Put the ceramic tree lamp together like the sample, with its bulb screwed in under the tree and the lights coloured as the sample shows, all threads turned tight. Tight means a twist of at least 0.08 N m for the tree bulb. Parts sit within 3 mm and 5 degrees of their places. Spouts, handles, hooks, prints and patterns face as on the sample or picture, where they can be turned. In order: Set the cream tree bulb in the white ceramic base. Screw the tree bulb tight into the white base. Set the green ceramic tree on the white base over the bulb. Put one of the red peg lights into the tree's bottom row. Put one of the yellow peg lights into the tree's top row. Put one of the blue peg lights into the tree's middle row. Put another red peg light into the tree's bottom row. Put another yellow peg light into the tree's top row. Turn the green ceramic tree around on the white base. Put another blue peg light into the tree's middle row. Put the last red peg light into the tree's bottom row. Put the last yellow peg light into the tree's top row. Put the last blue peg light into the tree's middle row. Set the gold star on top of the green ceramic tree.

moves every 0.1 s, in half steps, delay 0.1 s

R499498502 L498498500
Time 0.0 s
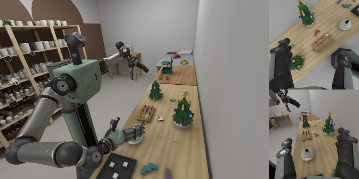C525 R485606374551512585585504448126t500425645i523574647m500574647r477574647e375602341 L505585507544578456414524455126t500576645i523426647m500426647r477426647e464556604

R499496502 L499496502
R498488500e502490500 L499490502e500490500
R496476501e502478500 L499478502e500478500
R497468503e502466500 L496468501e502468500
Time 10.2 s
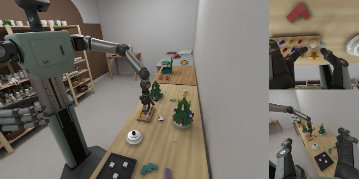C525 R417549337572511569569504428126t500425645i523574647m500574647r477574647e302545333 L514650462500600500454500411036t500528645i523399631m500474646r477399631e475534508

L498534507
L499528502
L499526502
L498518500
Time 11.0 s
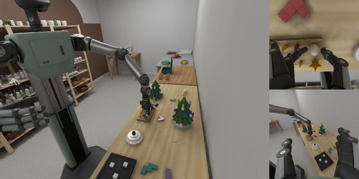C525 R417549337571511569569504428126t500425645i523574647m500574647r477574647e302545333 L514659463500600500454500411036t500528645i523399631m500474646r477399631e473540504

Lt500498500i500498498m500501500r500498498
Lt500495500m500505500
hold
Lt500495500i500498498m500505500r500498498
Lt500495500m500505500
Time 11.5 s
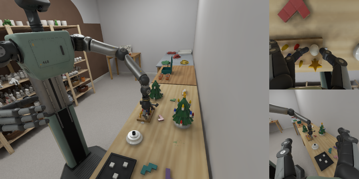C525 R417549337571511569569504428126t500425645i523574647m500574647r477574647e302545333 L514659463500600500454500411027t500523645i523400631m500478646r477400631e473540504

Lt500495500m500505500
Lt500495500m500505500
Lt500498499m500503499
Lt500495498i500499499m500509497r500499499
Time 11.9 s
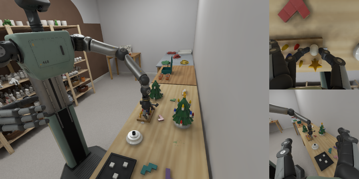C525 R417549337572511569569504428126t500425645i523574647m500574647r477574647e302545333 L514659463500600500454500411022t500520645i523400632m500481647r477400632e473540504

Lt500491496i500503502m500515494r500503502
L499496502t500490496i500506505m500516493r500506505
L499484502t500489497i500506505m500516494r500506505
L499468502t500490497i500504503r500504503
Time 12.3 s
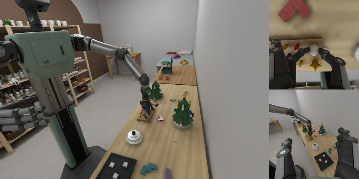C525 R417549337571511569569504428126t500425645i523574647m500574647r477574647e302545333 L514658463500600500454500411020t500520644i523406637m500482646r477406637e473539505

L499454502i500504503r500504503
L498444500498498500500
L493436496500494500500
L491434488500490500500
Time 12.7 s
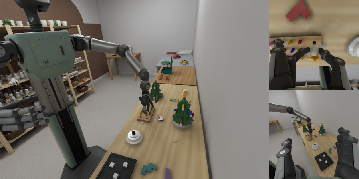C525 R417549337571511569569504428126t500425645i523574647m500574647r477574647e302545333 L513646462500600500456500410020t500519645i523410639m500482646r477410639e475532510

L488454484500478500500
L488478486500468502500
L488490484500462502500
L488492482500462500500
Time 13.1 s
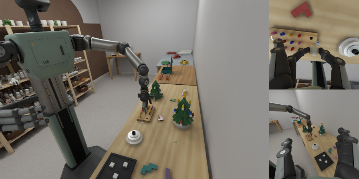C525 R417549337571511569569504428126t500425645i523574647m500574647r477574647e302545333 L511640458500600500476500403020t500519645i523410640m500482646r477410640e476530511

L485494481500462500500
L483496481500462500500
L483496481500464500500
L484496477498462500500
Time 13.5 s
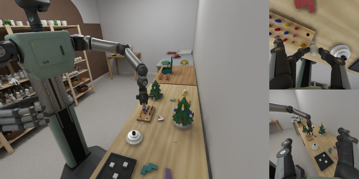C525 R417549337571511569569504428126t500425645i523574647m500574647r477574647e302545333 L508639454500600500504500400020t500519645i523410640m500482646r477410640e476532509

L484494475498462500500
L482496478500462500500
L483496479500462502500
L485496479500462502500
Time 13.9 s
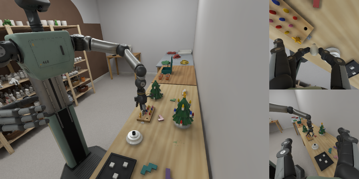C525 R417549337571511569569504428126t500425645i523574647m500574647r477574647e302545333 L504639448500600500533500406020t500519645i523410640m500482646r477410640e475534507

L485494481500462500500
L485496481500462500500
L486496483500462500500
L486496483500462500500
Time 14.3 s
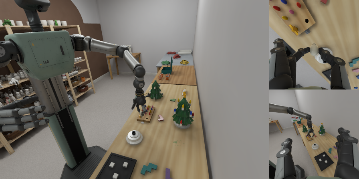C525 R417549337572511569569504428126t500425645i523574647m500574647r477574647e302545333 L502638444500600500559500419020t500519645i523410640m500482646r477410640e474536504

L485496481500464500500
L485496479500464500500
L485496481500462500500e497502480
L485496481500462500500
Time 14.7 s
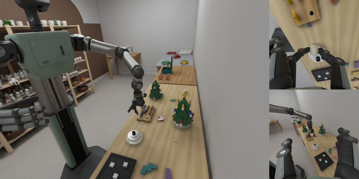C525 R417549337571511569569504428126t500425645i523574647m500574647r477574647e302545333 L499637439500600500579500439020t500519645i523410640m500482646r477410640e474537501

L487494480500462500500
L485496481498462500500
L486496483498462500500
L486496483500462502500
